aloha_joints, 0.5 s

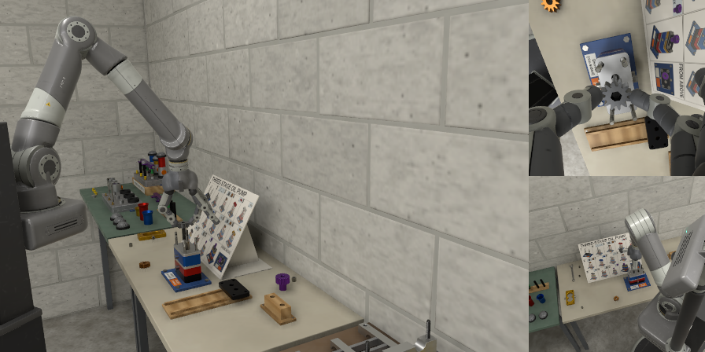R joints -10 26 -43 128 29 43 -26, 449 -177 198, 9 6 -99, 66 -75 1, 31, tips 0 -29 175, 30 95 176, 0 25 177, -30 105 172. Torso joints 868. Base. Camera -706 -1123 645, 86 47 -21, 48 -88 -3
[-0.168, 0.450, -0.742, 2.230, 0.514, 0.746, -0.448, 0.20, 0.000, -0.029, 0.175, 0.030, 0.095, 0.176, 0.000, 0.025, 0.177, -0.030, 0.105, 0.172, 0.868, 0.000, 0.000, 0.000]

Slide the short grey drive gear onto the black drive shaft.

[-0.039, 0.573, -0.592, 2.238, 0.735, 0.617, -0.574, 0.11, 0.000, -0.020, 0.173, 0.030, 0.095, 0.176, 0.000, 0.013, 0.173, -0.030, 0.108, 0.170, 0.868, 0.000, 0.000, 0.000]
